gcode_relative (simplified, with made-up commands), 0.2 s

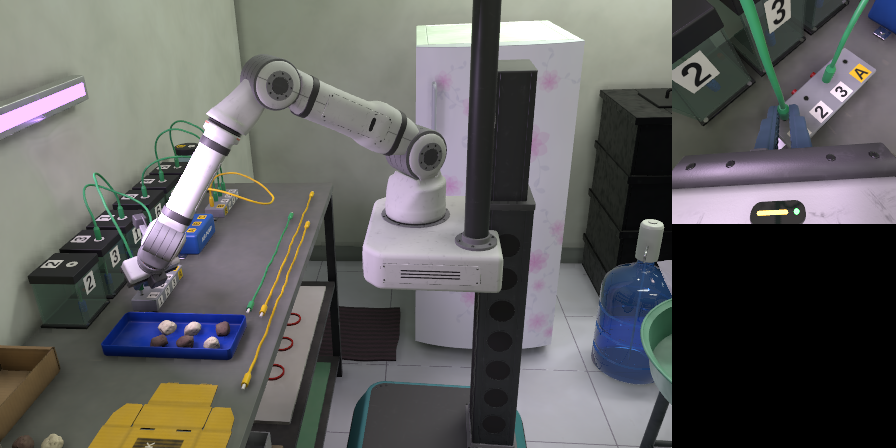R 660 268 865, 56 -44 -70, -61 -79 0, 11. Base. Camera 7 1367 1518, 17 -90 -41, -99 -16 -5

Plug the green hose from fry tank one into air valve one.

G91 G1 X0.1 Y0.1 Z-7.8 A0.3 B0.2 C0.0 S0.0
